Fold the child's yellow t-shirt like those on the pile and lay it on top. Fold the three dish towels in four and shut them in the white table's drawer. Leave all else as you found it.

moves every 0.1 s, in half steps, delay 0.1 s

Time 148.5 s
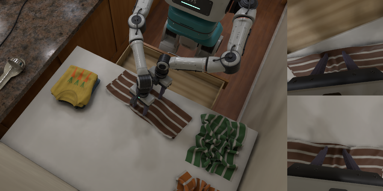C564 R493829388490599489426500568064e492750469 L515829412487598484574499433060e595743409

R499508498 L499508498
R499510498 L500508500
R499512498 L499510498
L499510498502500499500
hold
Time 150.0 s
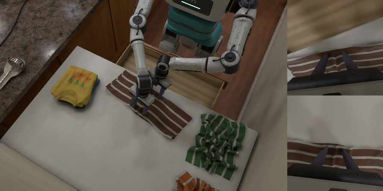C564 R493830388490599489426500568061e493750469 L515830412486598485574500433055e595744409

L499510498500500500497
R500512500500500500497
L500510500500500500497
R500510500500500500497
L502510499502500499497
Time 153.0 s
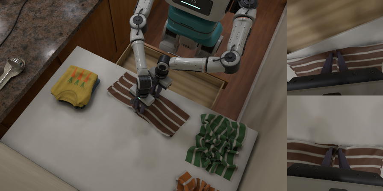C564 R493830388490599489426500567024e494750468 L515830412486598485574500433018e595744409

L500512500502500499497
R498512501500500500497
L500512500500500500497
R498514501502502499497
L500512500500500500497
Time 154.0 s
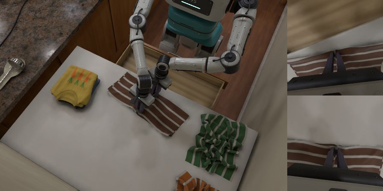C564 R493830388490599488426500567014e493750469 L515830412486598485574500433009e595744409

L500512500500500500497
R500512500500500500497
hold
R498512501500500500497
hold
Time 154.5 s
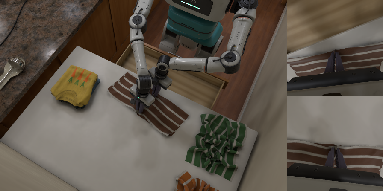C564 R493830388490599488426500567005e493750469 L515830412486598484574500433005e595744409

R500514500502502499497
L501510502
R499512502
L500512500
R500512500500500500500
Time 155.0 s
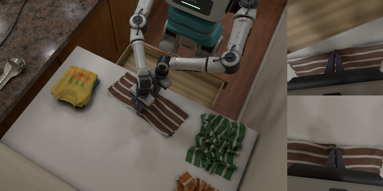C564 R493830388490599489426500568004e493750469 L515830412486598484574500433005e595743409

R500512500500500500507
hold
hold
hold
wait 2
R498512501502500499490 L501512502502500499490
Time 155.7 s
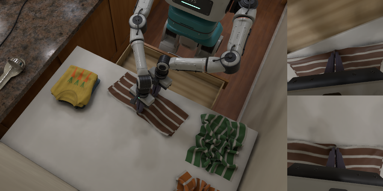C564 R493830388490599489426500568004e493750469 L515830412486598484574500433005e595744409

L501510502
R500510500500500500500
hold
hold
hold
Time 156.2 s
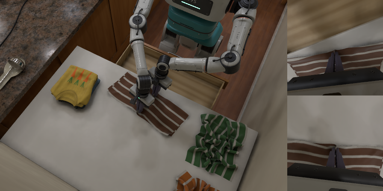C564 R493830388490599489426500568004e493750469 L515830412486598485574500433003e595743409

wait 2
R498500501 L501500502
R498488501 L501488502
R498472501 L500472500500500500500
R500458500 L502460499
R500452500 L502454499
R499452498 L500452500
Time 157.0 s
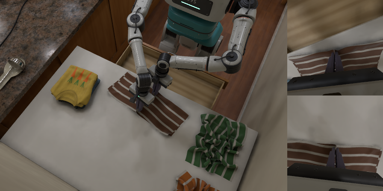C564 R493823388490599489426500568004e489746469 L515823412486598485574500433003e597739408

R499452498 L500452500
R498450501 L501452502
R498448501 L500450500
R500446500498500501500 L501446502500500500500
R500440500 L502442501498500499500
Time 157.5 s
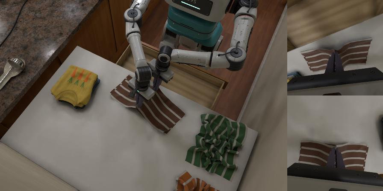C564 R493809388490599489426500568004e487738470 L515809412486598485574500433003e598732407

R501436502 L501436502
R501430502498500499500 L501430504
R501426502 L501426504498500499500
R501426504 L503428503
R504432505498500501500 L504432505
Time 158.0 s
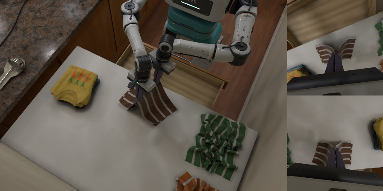C564 R493789388490599487426502568004e485728471 L515789413486597482574498433003e598722408

R504444507 L504444505498500499500
R504456507498500499500 L504456507
R509470508498498494500 L509470508499498496500
R515482508500496494500 L515480508500496492500
R528488508500496492500 L526486511500496492500
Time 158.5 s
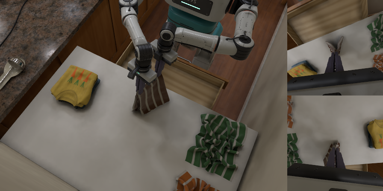C564 R495776391493599485426505567004e482723473 L517777414489598481575496434003e598715410

R543488510500494492500 L539488513500494492500
R558490512500494492500 L553490515499494490500
R566490511500494492500 L562490517499496490500
R573492513499494490500 L568492517499494490500
R577492514499494490500 L572494518499494490500
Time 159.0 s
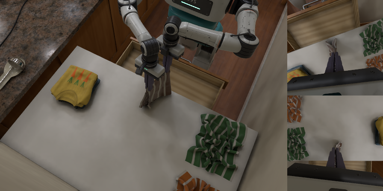C564 R510773393501599484423511563004e482723473 L531773418497598479577489437003e605712409

R575496513499494490500 L570494518501494489500
R575496513499496490500 L570494517501494489500e539484499
R571498512500496492500 L566498518501494489500e535490498
R566498511500494492500 L562498517499494490500e531492499
R562500513500494492500 L557500516499494490500e528482504
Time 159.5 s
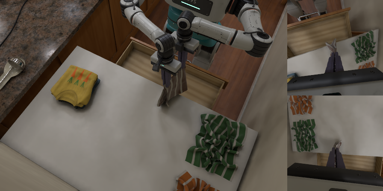C564 R530772397510598483421518559004e486723471 L550772423507597479579482442003e615709408

R558500514500494492500 L555500515501494489500e530472508
R556500512502494491500 L553500515502494491500e529480506
R556500512502494491500 L553500515502494491500e528492502
R557502510500494492500 L553502515502494491500
R555500510500494492500 L553502515502496491500
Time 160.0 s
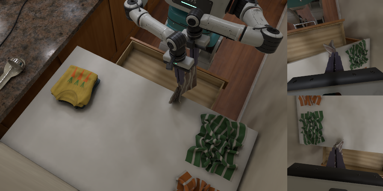C564 R547772400519597485420524554004e491725469 L565772427516597479581475446003e623705409

R556500512500494492500 L553500515502494491500e528486508
R556502512500496492500 L553500515501494489500e529474512
R556502512500496492500 L551502516501494489500e528482508
R554502513500494492500 L551504516502494491500e526494505
R553504511502494491500 L553504515502494491500
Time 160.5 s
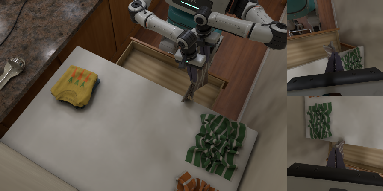C564 R563773404527595486419530550004e496727467 L580773431524595481581469450003e631702411

R555506510502494491500 L551504516502494491500
R553506511500494492500 L550506514502494491500
R549506510500496492500 L548506515502494491500
R540504509500496492500 L537504512500496492500
R525502505 L525504507
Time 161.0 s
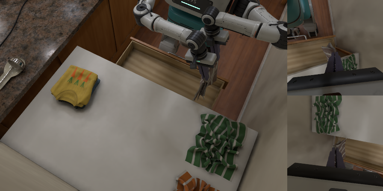C564 R578774407535593488419536546004e501730465 L594774435532593483581464454003e638703412

R511500501 L511502503501498498500
hold
hold
hold
hold
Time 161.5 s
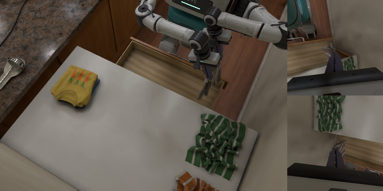C564 R580775407536593488419537546004e502730465 L596774436534593483581462455003e639703412

R500500500
hold
hold
hold
hold
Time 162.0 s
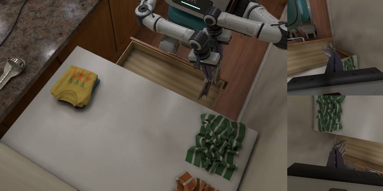C564 R580775407536593488419537546004e502730465 L596774436534593483581462455003e639703412

hold
hold
hold
hold
hold
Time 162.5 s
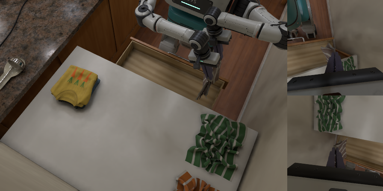C564 R580775407536593488419537546004e502730465 L596774436534593483581462455003e639703412

hold
hold
hold
hold
hold
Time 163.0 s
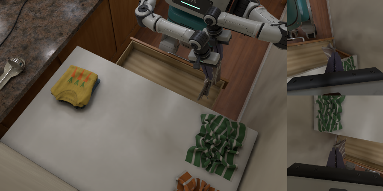C564 R580775407536593488419537546004e502730465 L596774436534593483581462455003e639703412

hold
hold
hold
hold
hold
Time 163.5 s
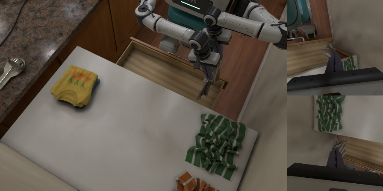C564 R580775407536593488419537546004e502730465 L596774436534593483581462455003e639703412

hold
hold
hold
hold
hold
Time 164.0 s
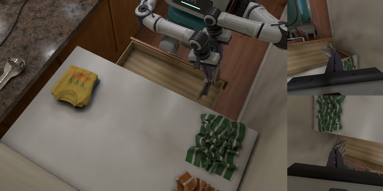C564 R580775407536593488419537546004e502730465 L596774436534593483581462455003e639703412

hold
R500508500 L502508501
R499518498 L502518501
R501526498 L502528499
R501532498 L502534499
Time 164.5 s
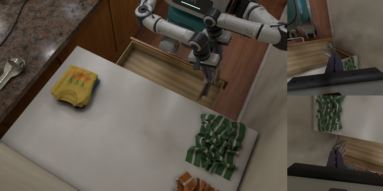C564 R580778407536593488419537546004e502732465 L596778435534593483581462455003e638705411

R501534498 L502534501e496510495
R502532499 L502534501
R500532500 L502534501
R499532498 L502534499
R499534498 L500534500
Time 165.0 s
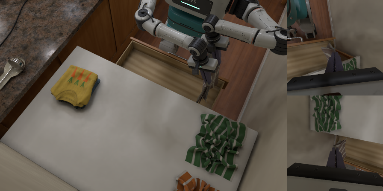C564 R581787407536593488419537546004e501737465 L596788435534593483581462455003e637710409

R499534498 L501534502
R499532498498500499500 L501534502
R498534501 L501536502500502500500
R496534501 L497536503
R494534502 L495536504500500500500e481512493
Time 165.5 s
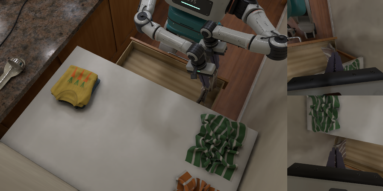C564 R580797407536592488419538545004e500742466 L596797435534593482580462454003e634715407

R490532503 L493534506
R489530505 L490528507
R485524507 L484524509
R480518508501500502500 L481520512
R474514512 L476516516501500502500
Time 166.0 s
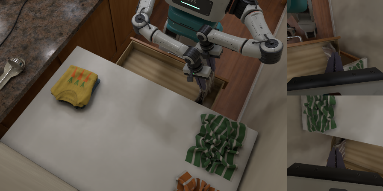C564 R577805409536592488419538545004e496746467 L593805437534593482580462454003e626718405

R469512516 L472514517
R467512516 L470512519
R467512516501500502500 L468512520502500501500
R469514516 L470516517
R473516514502500501500 L474518516502498501500
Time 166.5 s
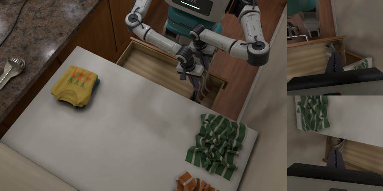C564 R569809414535593488419537546004e488748470 L584809442532593483581463454003e614721405

R475518514502500501500 L476518516
R475520514501498504500 L477520515503500503500
R474520512 L477522515
R476520511501500502500 L477522513
R476522511 L477522513501500502500
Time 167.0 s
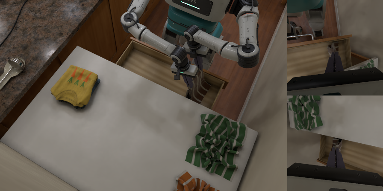C564 R562814417533594489418534546004e482751473 L578814446531594484582465454003e606726406

R476522511501500502500 L479524515
R478524511501500504500 L479526515503500503500
R478526511 L479526513
R480526508501500502500 L481526512
R480524508 L481526512501500502500
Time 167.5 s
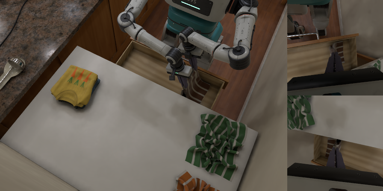C564 R556821421532594490417533546004e478754477 L572821449529594485582467453003e599731407

R485520507501500502500 L486522510
R491514505501500502500 L492516507502500501500
hold
R498500499 L499502502
hold
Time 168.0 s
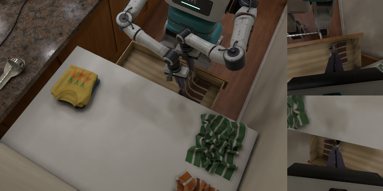C564 R554825422531595491417531546004e477755478 L570825450528595485583469453003e597734407

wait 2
R494506502 L497506503
R489512503501500502500 L490514507e488502502
R483518507 L485520511502498501500
R480524510 L481524512
R478526511501500502500 L481526512501500502500
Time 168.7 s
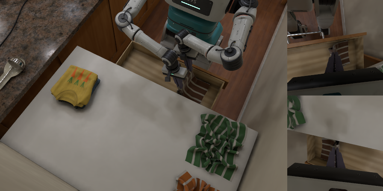C564 R551829424530595491417531546004e475757480 L566829452527595486583470453003e593736409

R478526511 L479526515501500502500
R478526511501500502500 L479526515
R476526511 L479526513502500501500
R476526511501500502500 L477526515503500503500
R476524511 L477526515
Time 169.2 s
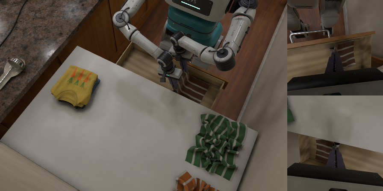C564 R544836427529596492416529547004e471760483 L560836455525596487584471453003e588741412

R478524511501502502500 L479524515
R478524511501502502500 L477524513502498501500
R476524511501500502500 L477526513
R476524511 L477524515501500504500
R475522514501500502500 L477524515
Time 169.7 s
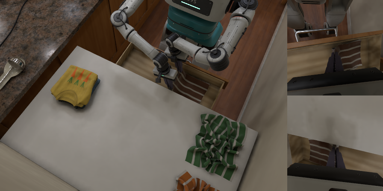C564 R538843430527596493416527547004e468762488 L554843459524596488584473453003e583747415

R475522514501500504500 L476524516502500501500
R476522511 L475522514502500501500
R476522511501500502500 L476522516
R474522512501500502500 L476522516503500503500
R474520512501500502500 L476522516
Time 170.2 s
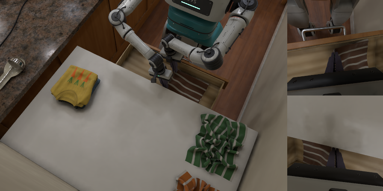C564 R532849434525597494416525547004e465764492 L547849463522597489585475453003e578752420

R482516510501500502500 L483518512
R489510505 L488510508
R494504502 L495506504
L499502502
hold
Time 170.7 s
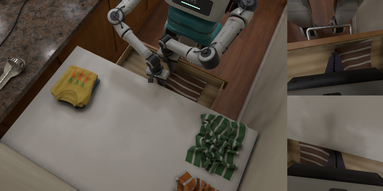C564 R529852436525597494415524548004e464765493 L544852464522597489585476453003e576754422

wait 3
R494506502501500502500 L497506503501500502500
R491510505 L493512506
R489512505501500502500 L492514507501500502500
R490512503501500504500 L492512507501500504500
R494508502
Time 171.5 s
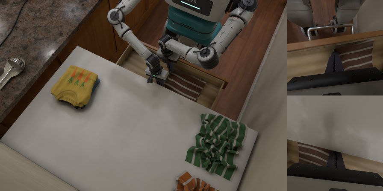C564 R527854437523597495415523548004e464765494 L543854465520597489585477453003e575755423

hold
L501502502
hold
hold
R499500498500500500526 L501500502500500500527
hold
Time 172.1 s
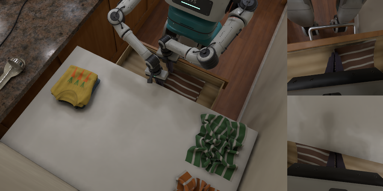C564 R527854437523597495415522548004e464765494 L542854466519598489585478453003e575756423

hold
R501500502
hold
L499500498
hold
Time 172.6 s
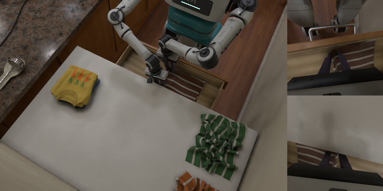C564 R527854437523597495415522548030e464765494 L543854466519598489585478452030e575756423

R500494500 L498494501
R498484501 L496484501
R496470501 L494470502
R495458504 L494458502
R495448504 L496448501
R495444504 L500444500502500501500
